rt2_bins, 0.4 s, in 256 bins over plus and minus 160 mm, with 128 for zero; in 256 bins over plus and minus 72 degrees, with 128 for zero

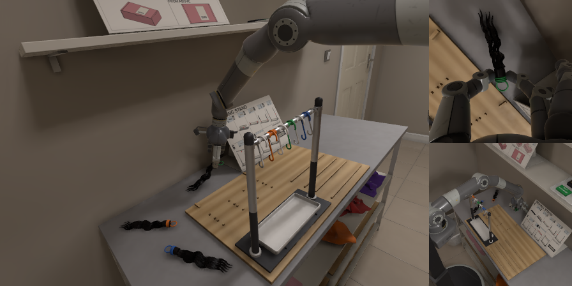R 786 -177 106, 18 9 -98, 48 -88 0, 19, tips 0 -23 176, 30 107 170, 0 20 178, -30 106 171. Base. Camera 314 541 588, 49 -76 -42, -86 -49 -12

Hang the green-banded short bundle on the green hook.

0 127 141 153 127 131 127 249 128 128 128 128 128 128 128 128 128 128 128 127 128 128 128
